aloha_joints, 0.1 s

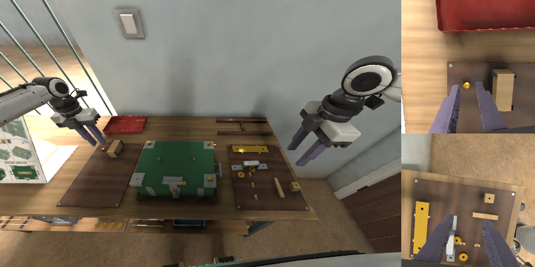R joints 120 75 -116 119 98 -89 139, 376 -350 952, 0 0 -100, -99 13 0, 52. L joints 84 44 -88 54 88 -85 12, 584 408 862, 0 -1 -100, 5 -100 1, 28. Torso joints 347. Base. Head -6 46. Camera 150 -8 1317, 69 -7 -72, -10 -99 0
[1.461, 0.765, -1.539, 0.937, 1.541, -1.488, 0.218, 0.22, 2.091, 1.311, -2.022, 2.076, 1.705, -1.555, 2.432, 0.40, 0.347, 0.000, 0.000, 0.000, -0.101, 0.799]

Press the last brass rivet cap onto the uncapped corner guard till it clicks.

[1.445, 0.764, -1.540, 0.931, 1.531, -1.465, 0.214, 0.22, 2.092, 1.312, -2.021, 2.076, 1.707, -1.556, 2.433, 0.40, 0.347, 0.000, 0.000, 0.000, -0.101, 0.799]
